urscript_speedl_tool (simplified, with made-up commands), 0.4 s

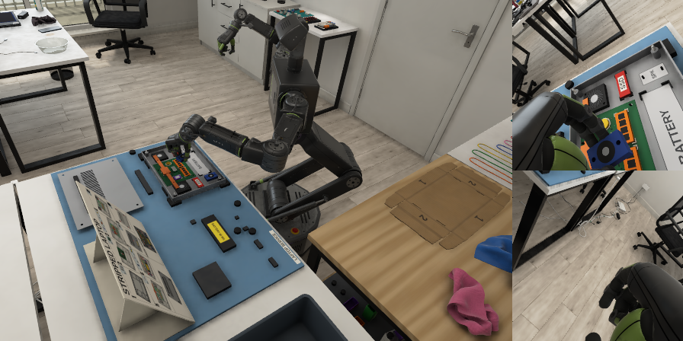R -109 748 1892, 0 100 0, -72 0 -70, 17, tips 17 24 107, 17 70 108, 7 43 74, -10 40 66, -21 39 59. L -234 854 1098, -1 100 -1, 75 0 -66, 26, tips 15 -25 125, 24 -66 125, 6 -66 125, -10 -42 56, -22 -42 51. Base. Camera 954, 5 64 77, 100 -7 0

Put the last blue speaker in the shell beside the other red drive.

right: speedl(in_tool([-0.002, 0.000, 0.001, 0.00, 0.00, 0.00]), a=5)
right: rq_move(208)
right: set_thumb([0.000, 0.000, 0.000])
right: set_index([0.000, 0.000, 0.000])
right: set_middle([0.000, 0.000, 0.000])
right: set_ring([0.000, 0.000, 0.000])
right: set_little([0.000, 0.000, 0.000])
left: speedl(in_tool([0.192, -0.210, 0.015, 0.00, 0.01, 0.47]), a=5)
left: rq_move(227)
left: set_thumb([0.000, 0.000, 0.000])
left: set_index([0.000, 0.000, 0.000])
left: set_middle([0.000, 0.000, 0.000])
left: set_ring([0.000, 0.000, 0.000])
left: set_little([0.000, 0.000, 0.000])
set_base([0.000, 0.000, 0.000])
